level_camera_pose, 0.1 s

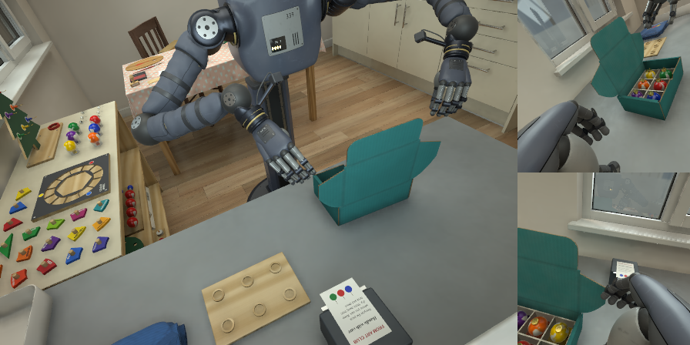R 27 457 544, 52 86 1, 23 -12 -97, 69, tips 15 5 124, 21 89 126, 4 89 125, -13 90 122, -28 94 107. L 424 489 746, -23 96 -14, 30 20 93, 38, tips 15 -20 124, 21 -73 125, 4 -73 125, -13 -72 121, -28 -74 109. Base. Camera 1410, -12 65 75, 98 17 0
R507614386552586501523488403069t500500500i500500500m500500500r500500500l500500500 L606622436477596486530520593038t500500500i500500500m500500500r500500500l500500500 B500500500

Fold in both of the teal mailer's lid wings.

R506613382557582504521489403047t500513500i500489500m500488500r500489500l500483502 L605620429466593485516521597037t500500501i501500500m500499500l500501500
